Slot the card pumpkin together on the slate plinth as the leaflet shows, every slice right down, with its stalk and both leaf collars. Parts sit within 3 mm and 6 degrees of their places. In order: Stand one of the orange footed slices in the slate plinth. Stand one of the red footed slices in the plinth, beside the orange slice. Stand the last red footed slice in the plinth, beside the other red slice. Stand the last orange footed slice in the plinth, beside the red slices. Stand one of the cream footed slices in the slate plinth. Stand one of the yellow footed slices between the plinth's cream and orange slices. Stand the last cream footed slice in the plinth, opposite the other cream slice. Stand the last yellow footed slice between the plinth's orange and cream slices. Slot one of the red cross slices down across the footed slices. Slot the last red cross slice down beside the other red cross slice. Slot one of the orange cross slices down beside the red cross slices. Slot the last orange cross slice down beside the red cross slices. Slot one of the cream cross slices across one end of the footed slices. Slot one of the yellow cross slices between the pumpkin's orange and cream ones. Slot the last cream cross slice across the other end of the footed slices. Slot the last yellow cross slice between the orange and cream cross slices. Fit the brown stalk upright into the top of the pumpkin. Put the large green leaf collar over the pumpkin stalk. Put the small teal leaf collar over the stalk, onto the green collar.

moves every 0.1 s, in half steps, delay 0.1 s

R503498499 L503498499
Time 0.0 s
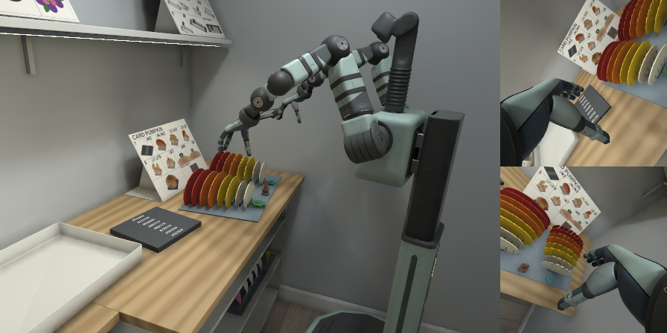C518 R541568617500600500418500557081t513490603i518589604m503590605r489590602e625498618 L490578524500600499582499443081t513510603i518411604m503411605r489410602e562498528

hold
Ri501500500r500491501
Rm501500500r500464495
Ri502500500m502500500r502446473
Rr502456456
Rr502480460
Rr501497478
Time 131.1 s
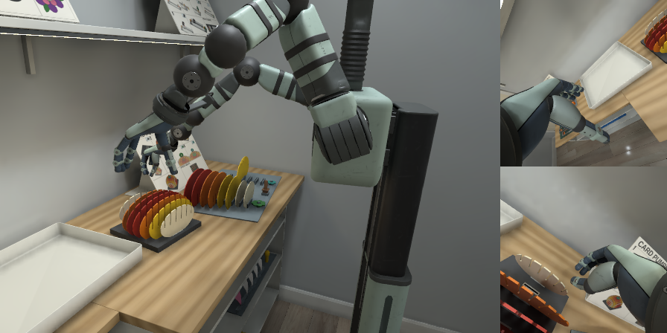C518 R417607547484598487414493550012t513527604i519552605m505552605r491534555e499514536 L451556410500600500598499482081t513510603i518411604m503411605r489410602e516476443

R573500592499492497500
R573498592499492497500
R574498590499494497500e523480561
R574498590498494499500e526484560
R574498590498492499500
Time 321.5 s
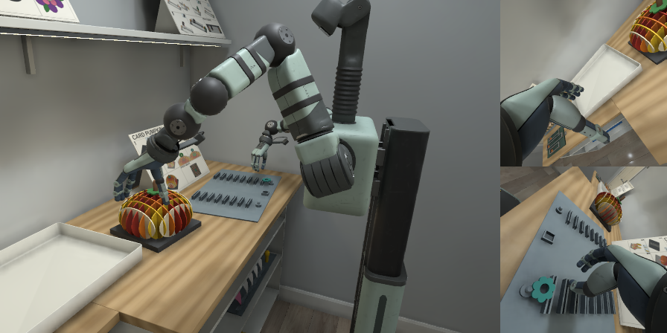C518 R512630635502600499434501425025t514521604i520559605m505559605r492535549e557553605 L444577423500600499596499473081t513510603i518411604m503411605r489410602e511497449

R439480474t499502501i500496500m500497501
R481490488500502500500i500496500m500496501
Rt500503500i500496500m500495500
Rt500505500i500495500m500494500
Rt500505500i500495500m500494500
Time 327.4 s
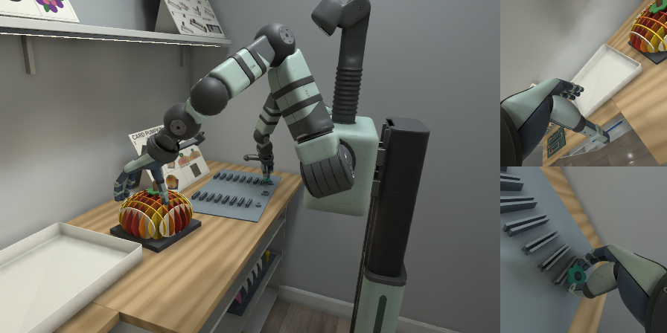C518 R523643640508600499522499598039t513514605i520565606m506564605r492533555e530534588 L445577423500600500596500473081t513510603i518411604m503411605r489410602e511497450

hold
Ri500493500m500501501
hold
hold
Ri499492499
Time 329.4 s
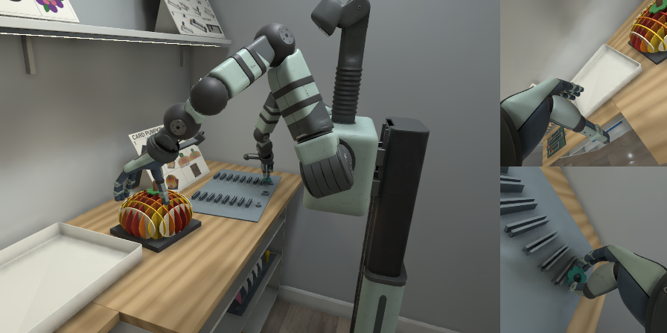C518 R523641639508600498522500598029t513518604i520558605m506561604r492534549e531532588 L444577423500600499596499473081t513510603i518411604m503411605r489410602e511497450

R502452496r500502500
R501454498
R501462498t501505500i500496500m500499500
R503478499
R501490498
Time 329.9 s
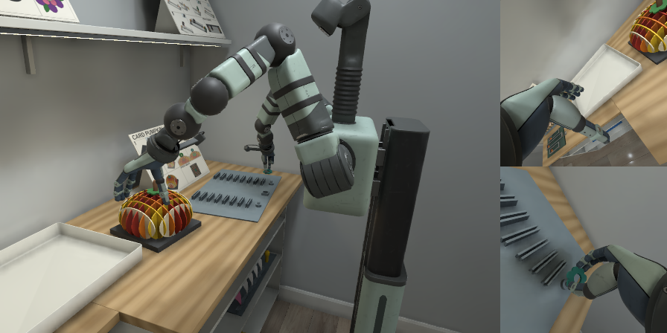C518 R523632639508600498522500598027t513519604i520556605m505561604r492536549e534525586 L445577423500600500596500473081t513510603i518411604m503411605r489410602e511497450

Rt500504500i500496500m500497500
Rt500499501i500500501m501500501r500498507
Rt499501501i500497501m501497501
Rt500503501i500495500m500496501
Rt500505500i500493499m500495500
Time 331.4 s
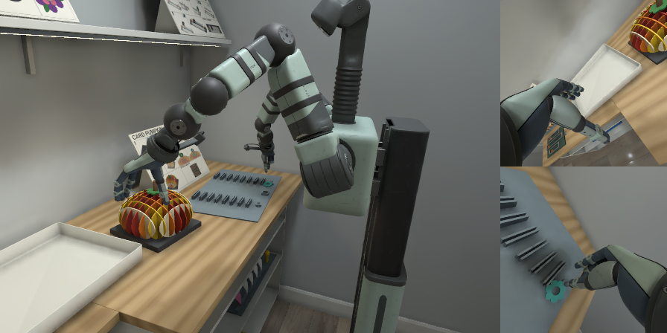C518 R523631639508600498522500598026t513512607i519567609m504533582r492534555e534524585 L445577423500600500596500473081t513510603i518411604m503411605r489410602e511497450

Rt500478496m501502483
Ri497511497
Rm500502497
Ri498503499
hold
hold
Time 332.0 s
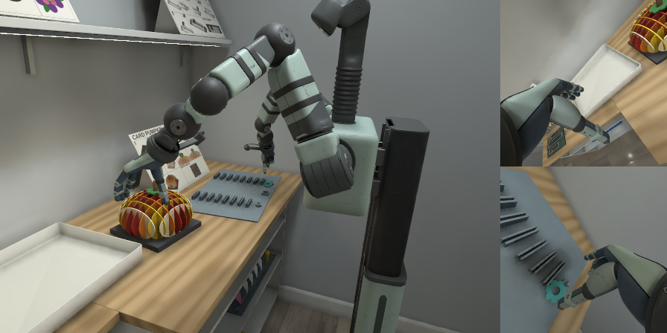C518 R523631639508600498522500598060t513490603i513588604m505536563r492534555e534524585 L445577423500600500596500473081t513510603i518411604m503411605r489410602e511497450

R518500495501488498500t500504501i500499500
R534504490500472496500t500508501i500496501
R538508486500458491500t500511501i500493501
R531508482501450489500t500512500i500491501
R516508477503444490500t500511500i500489500
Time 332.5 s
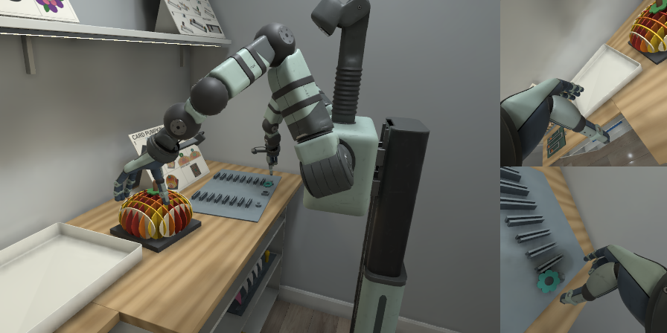C518 R530633637514599501494500600045t513501605i513581605m505536563r492534555e539522586 L445577423500600500596500473081t513510603i518411604m503411605r489410602e511497450

R502508474503444490500t500511500i500489500
R492508476504444488500t500511500i500489500
R487508476505442489500t500512500i500489500
R487512478507442490500t500510500i500489500
R488516479506446492500t500508500i500489500
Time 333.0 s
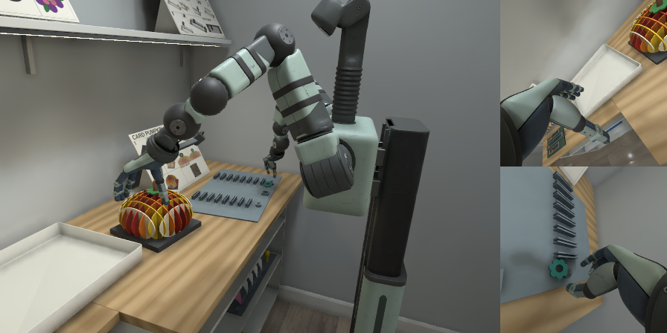C518 R528636632520597514445499583020t513517605i513564605m505536563r492534555e541521587 L444577423500600500596499473081t513510603i518411604m503411605r489410602e511497450

R492520485505458494500t500508500i500489500
R496522491504472497500t500505499i500493499m500500499
R498516495503486499500t500499500i499500500
Rt500501500i500499500
Rt500505499i500495499
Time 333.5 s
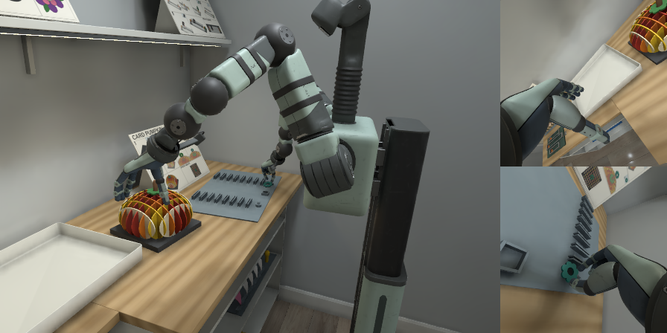C518 R526640630519596522427499569011t513523604i513556605m505536562r492534555e541525590 L444577423500600499596499473081t513510603i518411604m503411605r489410602e511497450

Rt502517494i503483494m500500498r500500498
Rt500501500i500499500m500500501r499500500
Rt500504499i500498499m500501500r500500499
R501500498t499492503i498508503m500500501r500500501
R503506499500498500500t500501500i500499500
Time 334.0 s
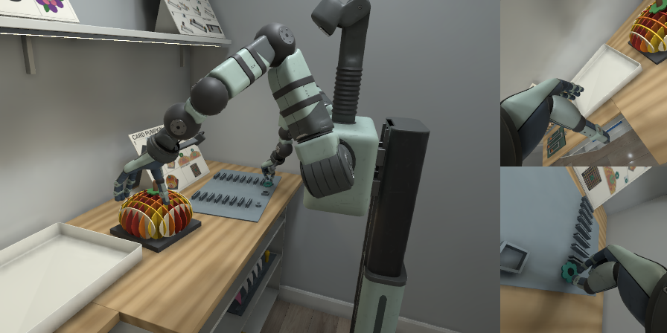C518 R526640630519596521427499569000t513530603i514548603m505537562r491534555e541525590 L445577423500600500596500473081t513510603i518411604m503411605r489410602e511497450

R504514500t500508498i501492498m500500498r500500498
R504518500498500499500t500497501i500503501m500500501r500500501
R503514499i499506502m500500501r500500501
R503508499
R504506497
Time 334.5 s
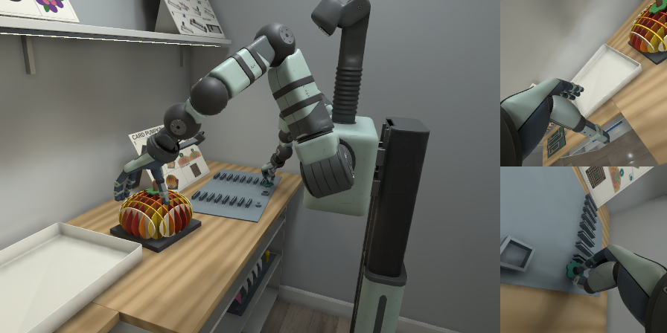C518 R527644630519596521427500568004t513528604i513552605m505537562r492534555e541528592 L445577423500600499596499473081t513510603i518411604m503411605r489410602e511497450

hold
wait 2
R500500500
R502504501
R504508500
R504508500
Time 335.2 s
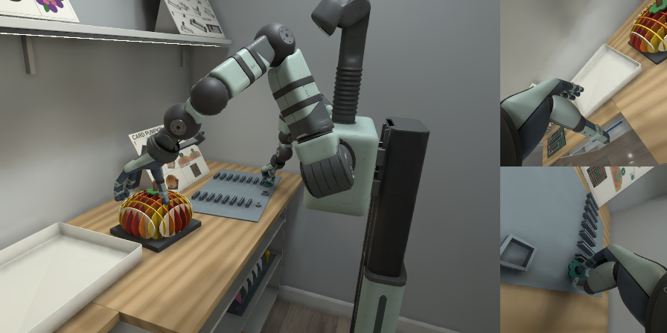C518 R527645630519596521427500568007t513526605i513553606m505537563r492534556e541529593 L445577423500600500596500473081t513510603i518411604m503411605r489410602e511497450

R502506501
R500504500499498502500
R501502498
R504500497500500500500
hold
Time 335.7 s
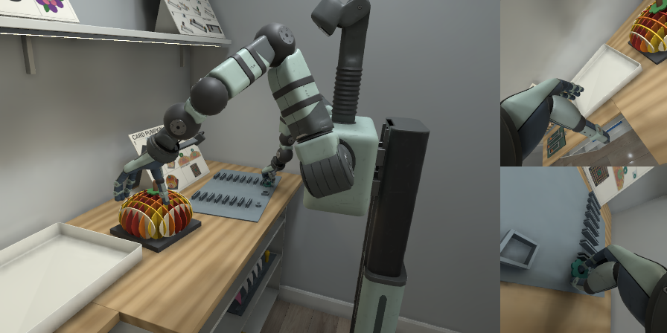C518 R527647631518596520426500568007t513526605i513553606m505537563r492534556e542531594 L444577423500600500596499473081t513510603i518411604m503411605r489410602e511497450

R501498498
hold
Rt499503500i500497500
Rt500506500i501494500
hold
Ri501495500
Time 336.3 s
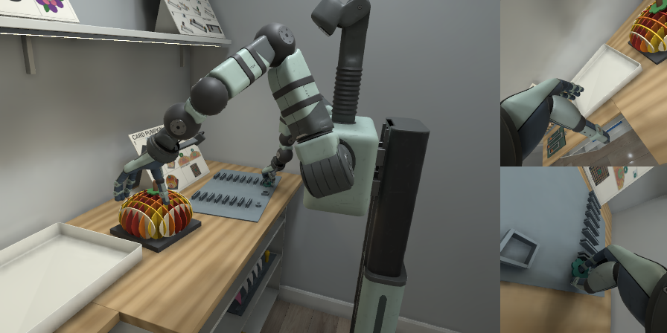C518 R527647631519596520427500568003t513528605i513550606m505537563r492534556e541531594 L445577423500600500596500473081t513510603i518411604m503411605r489410602e511497450

Rt500505498i500495498m500500499r500500499
Rt501508497i501492497m500500497r500500497
hold
Rt501510497i502491497m500500497
Rm500500497r500500498
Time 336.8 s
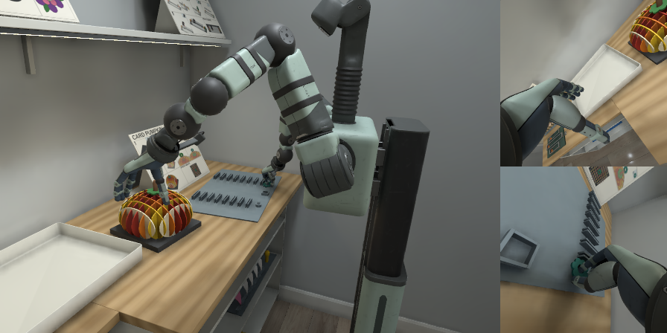C518 R527647631519596520427500568001t513529604i513549606m505537560r492534553e541531594 L445577423500600500596500473081t513510603i518411604m503411605r489410602e511497450

Rt501509498r500500498
hold
Rm500500497r500500498
hold
hold
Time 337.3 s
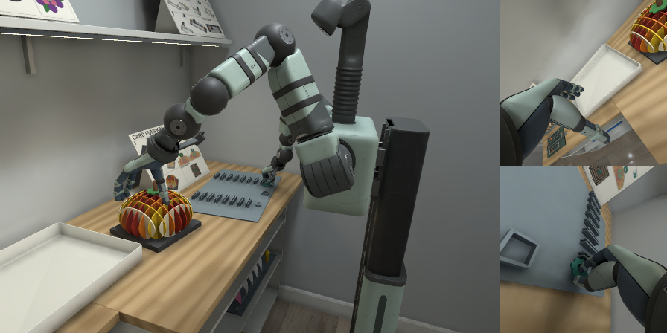C518 R527647631519596520427500568001t513529605i514549606m505537557r492534551e541531594 L445577423500600500596500473081t513510603i518411604m503411605r489410602e511497450

R501496498m500500498r500501498
R501492498
R501488498
R502484496
R504476497
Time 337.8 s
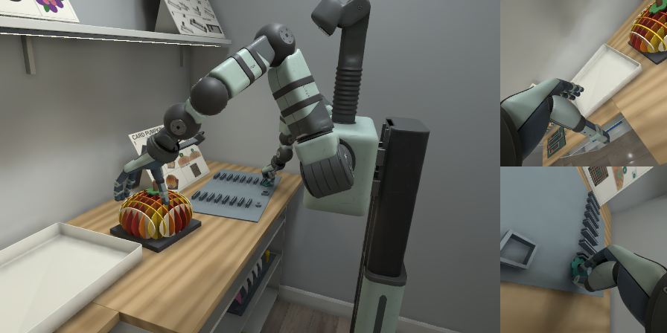C518 R527646631519596520427500568001t512529605i514549606m505537554r492535548e542530593 L445577423500600499596499473081t513510603i518411604m503411605r489410602e511497450

R503472499
R501474498e508480493
R501480498
hold
R501496498
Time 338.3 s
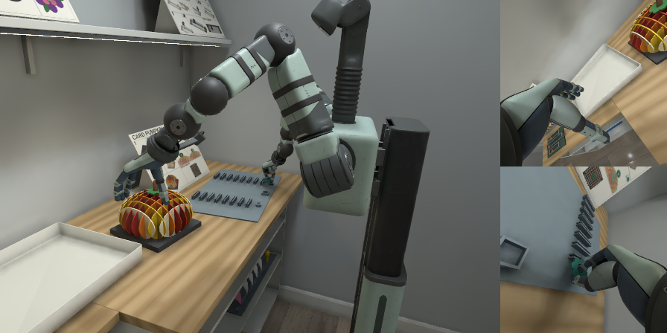C518 R527640631519596520427500568001t512529605i514549606m505537554r492535548e543525591 L445577423500600500596500473081t513510603i518411604m503411605r489410602e511497450

Rt502509497r500501500
hold
R502496492499498502500
R501496476496492504500
R498496459491484509500
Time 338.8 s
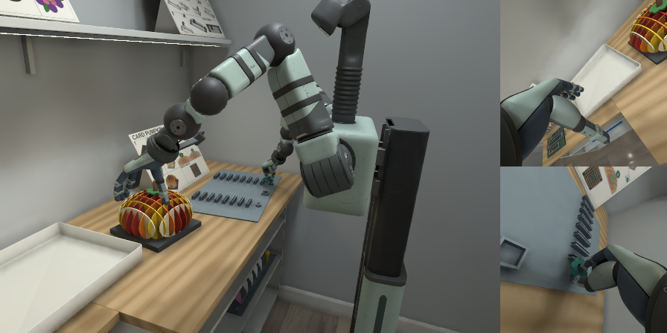C518 R527640630518596520426500567001t513530605i514549606m505537554r492536548e544524591 L444577423500600499596499473081t513510603i518411604m503411605r489410602e511497450

R497496447488480512500
R497496443485478513500
R496496440485478513500
R496498440485478513500
R497502443486478511500
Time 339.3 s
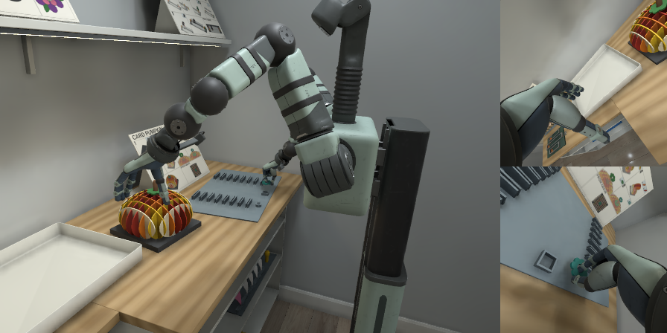C518 R526640617506599511416499554001t513530605i514549606m505537554r492536548e551524594 L445577423500600500596500473081t513510603i518411604m503411605r489410602e511497450

R497508452487480509500
R499518470491488504500
R500522487
R501514494
hold
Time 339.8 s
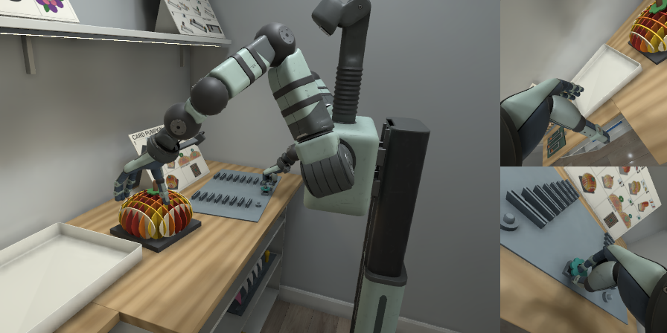C518 R525644607500600502409499542001t513530605i514549606m505537554r492536548e556529598 L445577423500600499596500473081t513510603i518411604m503411605r489410602e511497450

R501498498499500502500t503509497
hold
hold
R502502496500498500500
R502506496500494500500
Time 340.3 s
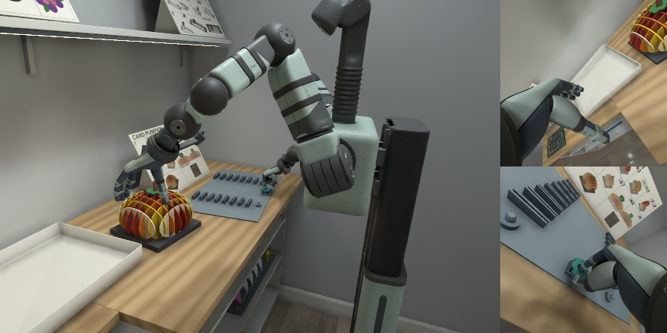C518 R525644607499600501409498542001t514530605i514549606m505537554r492536548e556529598 L445577423500600500596500473081t513510603i518411604m503411605r489410602e511497450

R502508496502494501500
R504506497502496501500
R504504497
R502502496500498500500
Rt500509498
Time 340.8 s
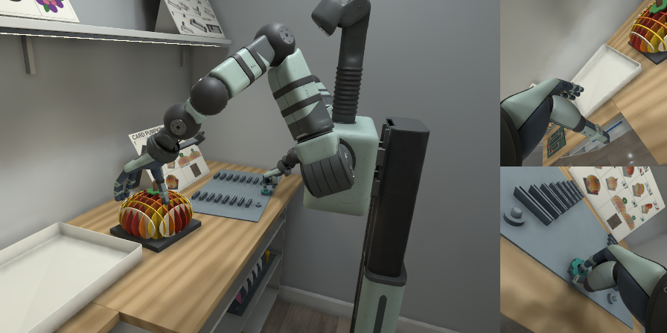C518 R525646606499600502408498539001t515530605i514549606m505537554r492536548e557532599 L445577423500600499596500473081t513510603i518411604m503411605r489410602e511497450

hold
hold
R503500499t500504499i500495499
Rt501500500i501500500
Rt500499500i500501500
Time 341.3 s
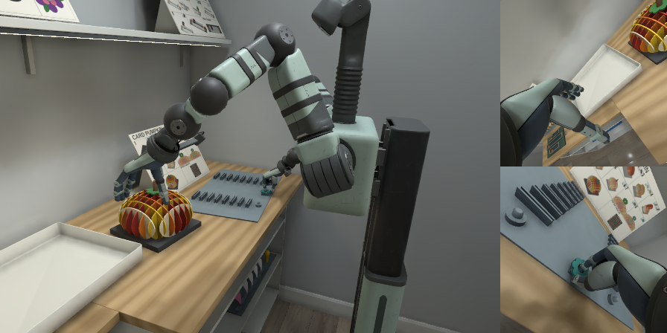C518 R525646606499600502408498538001t514529605i514549606m505537554r492536548e557532599 L445577423500600500596500473081t513510603i518411604m503411605r489410602e511497450

hold
Rt500499499i499501499
R501498498i500501500
Rt500497500i500503500
Rt500497500
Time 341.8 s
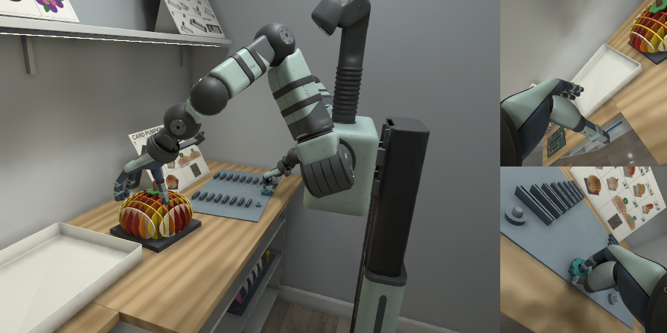C518 R525646606499600502408498538004t514527604i514552606m505537554r492536548e557532600 L445577423500600499596499473081t513510603i518411604m503411605r489410602e511497450

Rt500498500m500500502r500499502
Rt499500500i499501500m500500505r500499504
Ri499500500m500499506r500499505
Rr500499504
Rm500500504r500499503
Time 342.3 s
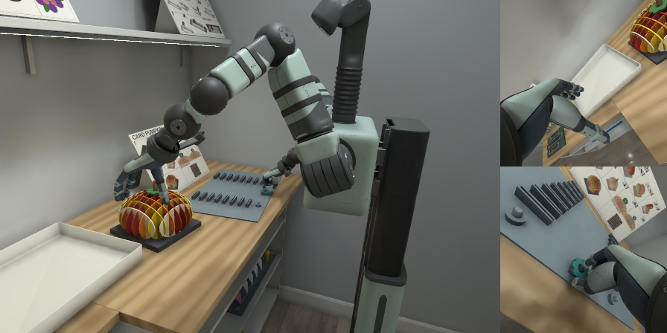C518 R525646606499600502408498538007t513525605i513554606m505537558r492535552e557532600 L445577423500600500596500473081t513510603i518411604m503411605r489410602e511497450

Rm500500502
Rm500500502r500500502
R501490498m500500501r500500501
R501476498500498500500
R492470498498494499500
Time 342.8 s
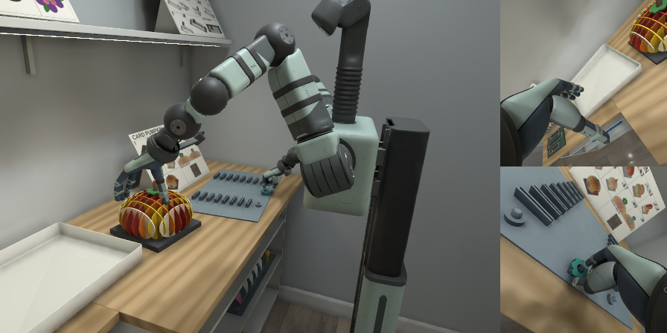C518 R525644606499600502407498538007t513526605i513554606m506536562r492534555e557530598 L445577423500600499596499473081t513510603i518411604m503411605r489410602e511497450

R479474501496490498500
R479484503496490496500
R488492501
hold
hold
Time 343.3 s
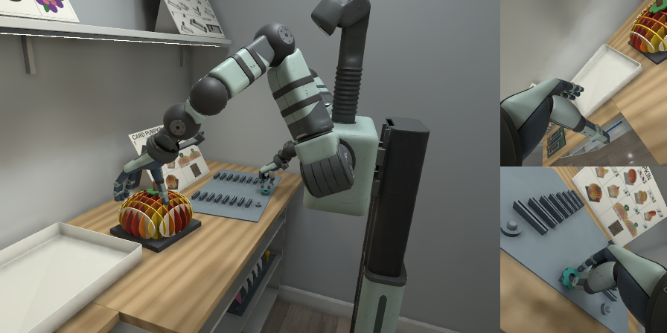C518 R521641607501600499405501532007t513526605i513554606m506536562r492534555e553526595 L444577423500600500596499473081t513510603i518411604m503411605r489410602e511497450

hold
Rt499499500i500501500m500500501
R501498498t499491501i500510501m499501508
Rt499479501i501522501m498512529
Rt500470500i503528500m498535540
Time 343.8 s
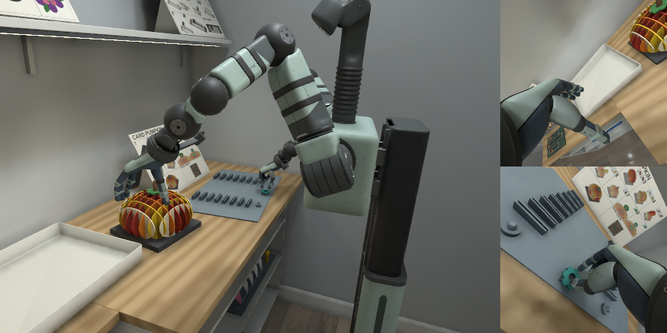C518 R521641607501600499405501532020t512518606i513563607m505537573r492534555e553526595 L444577423500600500596500473081t513510603i518411604m503411605r489410602e511497450

Rt501473498i506525498m500546534
Rt501482497i505515497m501541515
Rt500491498i504507498m502524502
Rm501511499
hold
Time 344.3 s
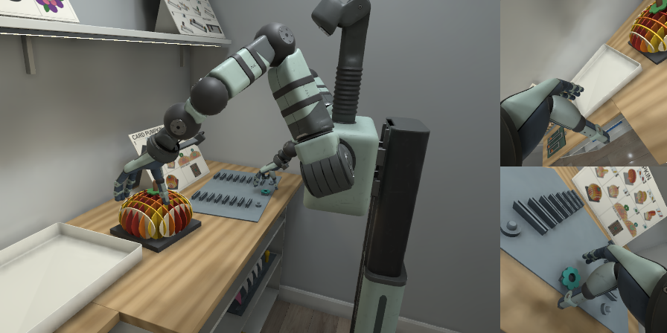C518 R521641607501600499405501532081t513490603i519588605m505588606r492534555e553526595 L445577423500600500596500473081t513510603i518411604m503411605r489410602e511497450

Rt500501501i501498501m500498500
Rt500505501i500494501m500494500
Rt500508501i500491501m500491500
Rt500511501i500490500m500489500
Rt500510501i500490500m500489500
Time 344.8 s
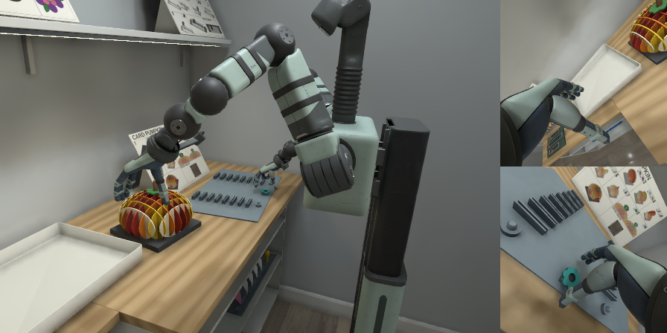C518 R521641607501600499405501532070t513497605i520579606m505580605r492534555e553526595 L445577423500600500596500473081t513510603i518411604m503411605r489410602e511497450

Ri500491500m500490500
Rt500506499i500496500m500495500
Rt500506500i500497500m500497500
Ri500497500m500496499
Rt500498500i500500499m500499500
